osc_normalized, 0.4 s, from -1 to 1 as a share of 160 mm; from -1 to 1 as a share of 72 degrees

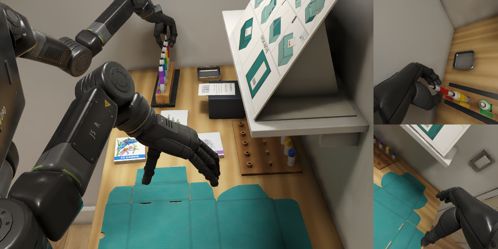R 407 -199 262, 0 0 -100, 100 0 0, 96, tips 15 -12 123, 21 106 124, 4 106 125, -13 107 122, -28 104 102. L 426 716 127, -1 0 -100, -81 -58 0, 16, tips 13 -31 123, 25 -63 125, 6 -61 125, -10 -43 56, -22 -42 51. Base. Camera 384 -882 807, 5 84 -54, 99 -9 -5

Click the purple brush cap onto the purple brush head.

[0.000, 0.000, 0.000, 0.000, 0.000, 0.000, -1.00, 0.000, 0.000, 0.000, 0.000, 0.000, 0.000, 0.000, 0.000, 0.000, 0.000, 0.000, 0.000, 0.000, 0.000, 0.000, 0.001, 0.001, -0.004, 0.000, 0.000, 0.000, 0.41, 0.007, 0.012, 0.003, -0.006, -0.008, 0.000, 0.000, -0.012, 0.000, 0.001, 0.012, 0.050, 0.001, 0.016, 0.033, 0.000, 0.000, 0.000]
